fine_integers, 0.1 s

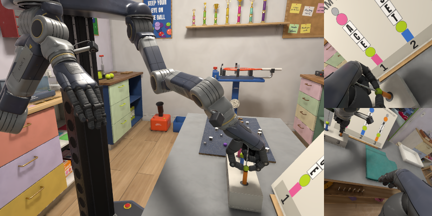R 355 -240 249, 0 0 -100, 100 0 0, 96, tips 15 -12 123, 21 106 124, 4 106 125, -13 107 122, -28 104 102. L 667 26 90, 0 0 -100, -89 -45 0, 3, tips 18 -33 107, 18 -58 109, 7 -44 68, -10 -41 61, -22 -40 55. Base. Camera 826 -493 412, -64 72 -28, 75 66 -2
35503,-24044,24950,-22217,-22174,4,9600,1495,-1202,12307,2111,10563,12424,395,10632,12533,-1254,10667,12163,-2815,10435,10223,66731,2645,9021,-26748,16462,7,310,1756,-3278,10690,1836,-5823,10860,665,-4352,6819,-1034,-4129,6067,-2170,-4027,5496,0,0,0

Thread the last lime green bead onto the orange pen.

35505,-24047,24948,-22212,-22170,15,9600,1492,-1200,12307,2112,10562,12425,393,10631,12533,-1256,10666,12164,-2816,10434,10224,66722,2647,9022,-26764,16431,19,2951,1756,-1178,12291,1436,-8523,12560,665,-4352,7019,-1033,-4129,6267,-2070,-4027,5596,6,-1,0
